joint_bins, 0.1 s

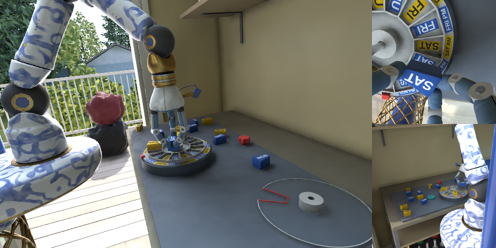R joints 12 25 -43 113 23 50 62, 338 -301 109, 1 0 -100, -64 -77 -1, 31, tips 0 -46 147, 10 7 146, -10 8 147. Torso joints 489. Base. Camera 44 -768 318, 57 77 -29, 78 -62 -10

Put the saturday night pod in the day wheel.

130 131 130 127 129 128 126 30 128 128 128 128 128 128 128 128 128 128 128 128 128
